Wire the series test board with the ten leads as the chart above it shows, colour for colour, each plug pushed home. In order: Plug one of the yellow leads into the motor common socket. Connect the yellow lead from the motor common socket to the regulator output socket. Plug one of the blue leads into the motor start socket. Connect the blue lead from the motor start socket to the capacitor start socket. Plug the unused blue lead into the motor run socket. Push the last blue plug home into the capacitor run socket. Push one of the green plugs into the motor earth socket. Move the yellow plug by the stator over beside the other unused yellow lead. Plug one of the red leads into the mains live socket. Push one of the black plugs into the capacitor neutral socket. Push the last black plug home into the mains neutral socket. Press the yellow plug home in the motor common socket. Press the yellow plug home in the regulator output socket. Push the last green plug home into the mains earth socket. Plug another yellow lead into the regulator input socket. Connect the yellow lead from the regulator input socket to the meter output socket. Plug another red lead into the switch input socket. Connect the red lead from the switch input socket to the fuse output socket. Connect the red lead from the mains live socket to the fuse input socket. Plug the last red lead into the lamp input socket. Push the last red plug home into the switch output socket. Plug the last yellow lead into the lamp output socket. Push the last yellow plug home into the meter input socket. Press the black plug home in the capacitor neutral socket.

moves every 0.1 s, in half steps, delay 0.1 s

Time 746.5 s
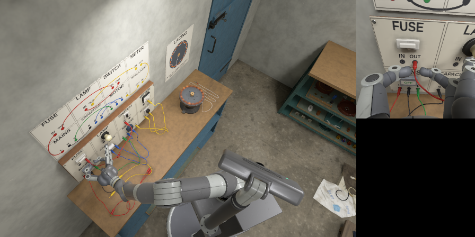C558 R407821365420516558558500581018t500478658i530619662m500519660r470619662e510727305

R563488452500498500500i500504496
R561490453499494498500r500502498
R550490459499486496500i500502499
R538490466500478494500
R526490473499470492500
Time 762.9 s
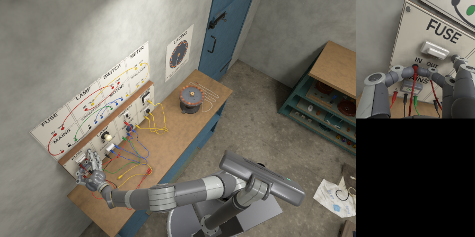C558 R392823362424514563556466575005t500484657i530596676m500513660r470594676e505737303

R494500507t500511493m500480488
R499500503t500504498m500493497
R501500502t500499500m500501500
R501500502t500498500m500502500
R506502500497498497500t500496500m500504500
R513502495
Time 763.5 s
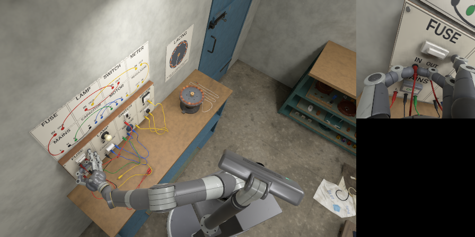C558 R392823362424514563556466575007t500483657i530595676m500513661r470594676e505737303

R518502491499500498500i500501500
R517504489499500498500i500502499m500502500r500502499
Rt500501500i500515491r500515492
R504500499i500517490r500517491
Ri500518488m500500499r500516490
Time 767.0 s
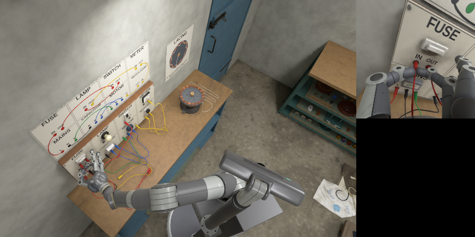C558 R394824360424517562555466576001t500487657i530606670m500511659r470606671e506735303

R504500500t500491502i500511491m500510502r500511491
R509500494t500496501m500505501r500508493
R510498492m500501500
R513496489i500503497r500504496
R521490483i500503497r500503497
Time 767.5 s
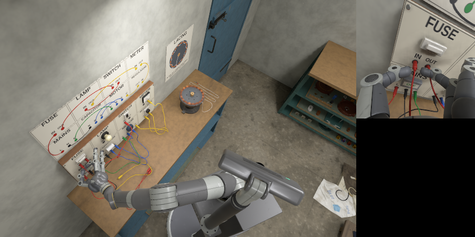C558 R395824360424516563555466576020t500478658i530620661m500520660r470621660e507734302

R534486476i500503497
R545486467e526474473
R554486462500502500500i500506495r500503497
R561486459498506501500
R566486461494512500500i500505496r500503497e532464489
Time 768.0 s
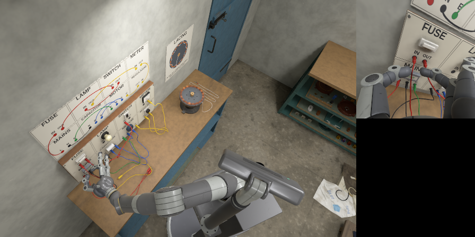C558 R406821352424517562555466576020t500478658i530619662m500520660r470619662e513728297

R569484467490518502500i500503497r500503497e531460503
R570482475488524503500r500503497e529464504
R567492484487530501500r500503497e519472510
R564506494485534500500e507484512
R561526508485534500500r500505496e497500503
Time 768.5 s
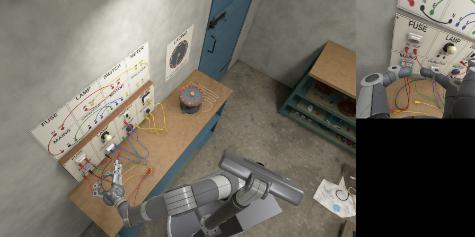C558 R425817344435522573568474568019t500478658i530625657m500520660r470616664e521717297

R559540520487534499500r500506495
R557552525490536497500r500505496
R556556527490536495500r500505496
R558558529490536495500r500505496
R561558530490536495500r500505496
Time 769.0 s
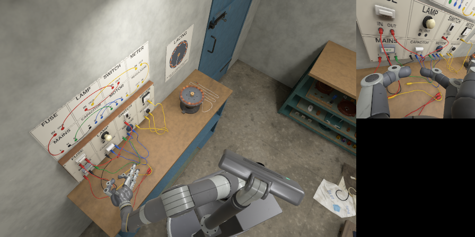C558 R442828349461533586586479546019t500478658i530625657m500520660r470620661e519721296

R561558530488534496500
R558558529488534496500
R558556529488534496500
R558556529488534498500r500502498
R558554529487534501500
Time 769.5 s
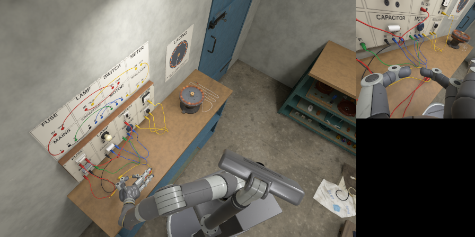C558 R459845357492543590596480518019t500478658i530625657m500520660r470623659e512728299

R557554529488532503500
R548558529489530504500r500503497
R536564527491528504500
R524570527493524503500
R515572528493520503500
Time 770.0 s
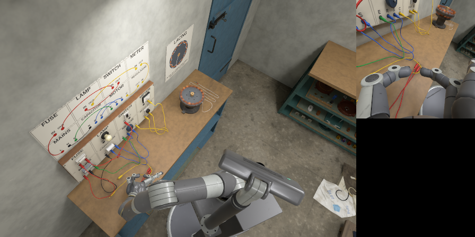C558 R474861365516552584598483491019t500478658i530625657m500520660r470623659e505736305

R510568526493516503500
R509562522494514502500
R506544515494510502500
R503526507496506501500
R501512504
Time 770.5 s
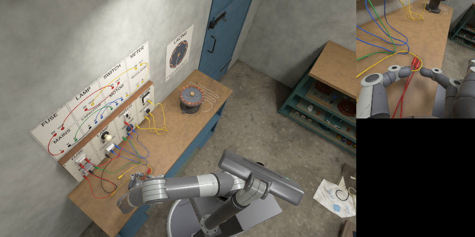C558 R477879372528556578596484477019t500478658i530625657m500520660r470622659e497750312

R501506502
hold
hold
hold
R500500506498504501500t500501499i500499501m500498499r500502498
R502500516498508501500t500504498i500496504m500494497r500499500e495498532
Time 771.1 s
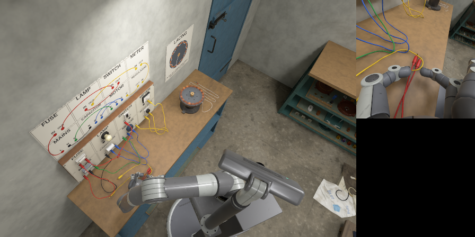C558 R477881372529557577596485476019t500478658i530625657m500520660r470622659e497751313

R503500529496514501500t500502499i500499501m500498499r500502498e493498559
R504502537494520502500t500504498i500496503m500494498r500501499e492502572
R505506539494522502500t500500501i500501499m500502502r500505496e492508578
R504510537497520503500t500499501i500505496e494512573
R505516528498514501500i500505496e497516557
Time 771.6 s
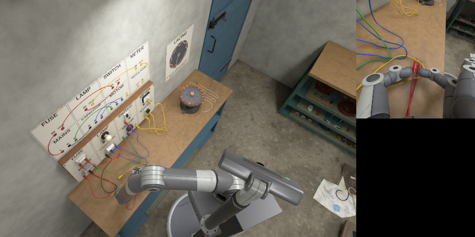C558 R478881380539560570591485462011t500481657i530619662m500515658r470620662e495752329

R504520516498508501500i500503497r500504496e497518536
R503520507i500501499r500503497
R501518504i500502498r500503497
R501512502r500504496
R500508500
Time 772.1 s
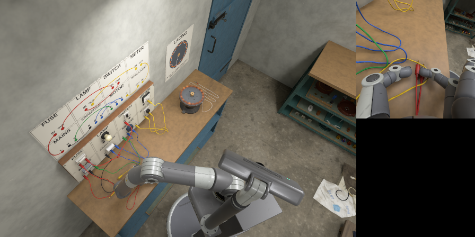C558 R478886384543561567588485456016t500479657i530622659m500518660r470622659e493756337

hold
hold
hold
hold
Rt500496500m500504500
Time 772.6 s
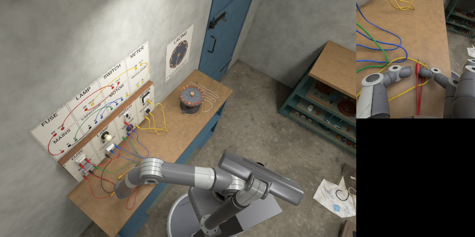C558 R478887384543561567589485456016t500479658i530623659m500518660r470622659e493757337

R502500499t500487500m500513500
R506502498t500485501m500514500
R506502498
R506502498t500494501m500506500
R506502498m500504501
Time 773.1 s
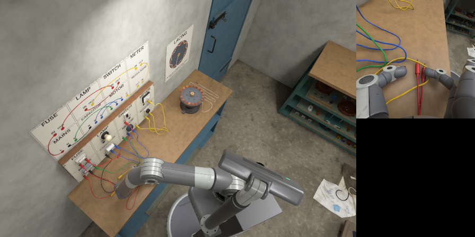C558 R479888383543561567589485456041t500467658i530623659m500531660r470622659e493757337

R507502497t500499500
R507502495m500501500
R507504495
R507504497m500499500
hold
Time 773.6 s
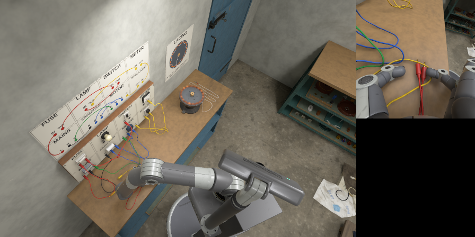C558 R481888383543561567589485456047t500464658i530623659m500534660r470622659e493757336

hold
hold
hold
R502494499t500502500i500502498m500497500r500503498
R500488500t500510500m500488500
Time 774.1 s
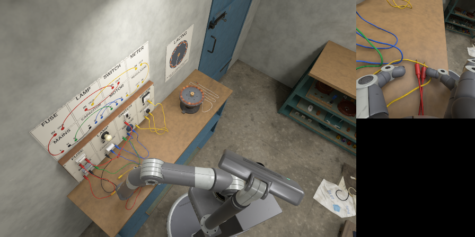C558 R481889382543561567589486456046t500464658i530623659m500533660r470622659e493757336

R498488501t500510500m500488500
R498492501t500513500m500489500
R496494501t500503498i500502498m500495497r500499501
R497496503t500499500i500503497m500497500r500501500
R497498503t500501500i500503497
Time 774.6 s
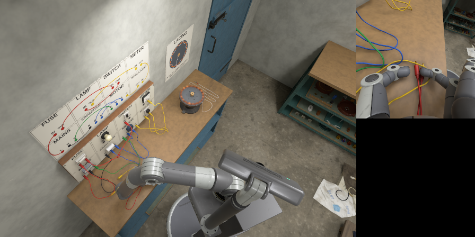C558 R481886383543561567589485456021t500476658i530622660m500520660r470624657e494755336

Rt500503500
Rt500505500
Rt500505497i500502498m500491496r500498501
Rt500502500i500504497m500499500r500501499
Ri500505496m500502501r500503497
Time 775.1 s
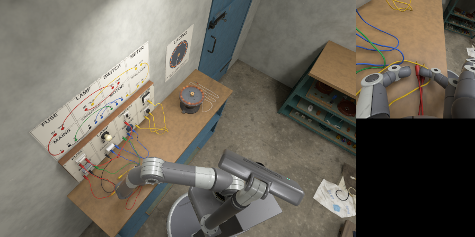C558 R480886383543561567589485456015t500478657i530621660m500517659r470623659e494755337

Rt500500501i500504497
hold
R500498500m500499500r500502498
R500492500t500502499i500499501m500496498
R500486500t500501500i500501500m500499500
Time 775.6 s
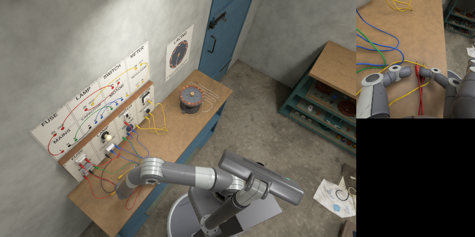C558 R480886383543561567589485456016t500479658i530624657m500518660r470622659e494755336

R501474502498502501500t500501500r500504496
R505466502496502501500
R511468506491504506500t500501500
R520476512487506510500r500503497
R527486519481510516500
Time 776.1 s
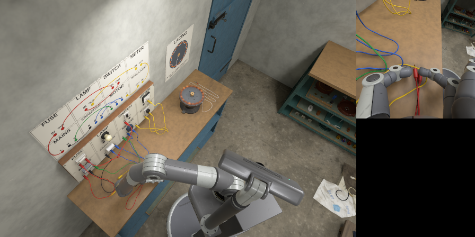C558 R481879383543564564588486455014t500480658i530624658m500517660r470621660e496747339

R533496524475514518500
R535498525471514520500r500503497
R535500523474512521500
R531508518477510518500
R523516515481508512500r500503497
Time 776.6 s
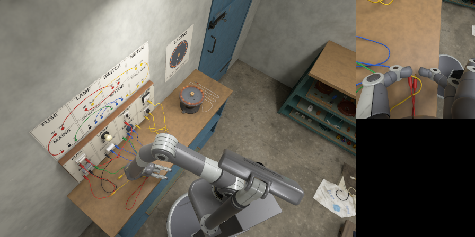C558 R490878389536583543585490448013t500481658i530624658m500517660r470620661e507731356

R513524510488506507500
R506528504r500503497
R503524501r500503497
R503516501r500503497
Rr500503497
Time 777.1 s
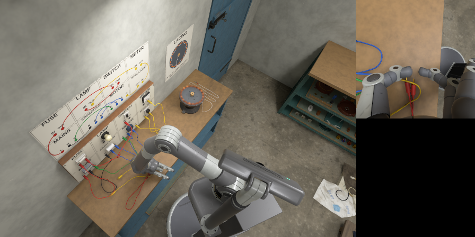C558 R493884391532589533583490446013t500481658i530624658m500517660r470618663e509732364

R500502500r500504496
hold
Rr500506495
hold
hold
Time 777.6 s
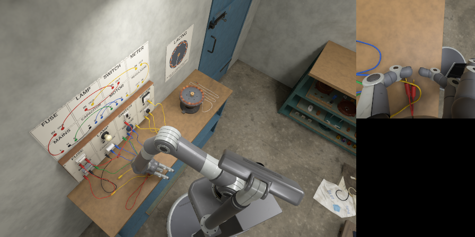C558 R493885391532589533583490446013t500481658i530624658m500517660r470616665e508733364

R498502494r500505496
R494508490r500505496
R489512483r500505496
R485512478501500502500r500504496
R487510477
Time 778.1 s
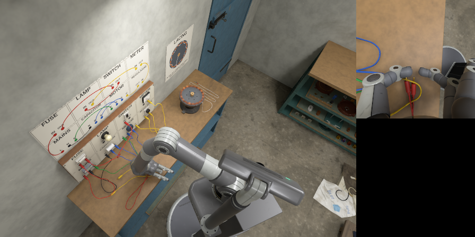C558 R492887389532589533583490446013t500481658i530624658m500517660r470622660e507734363

R488508481
R491508488
R495508493
hold
Rt500499501
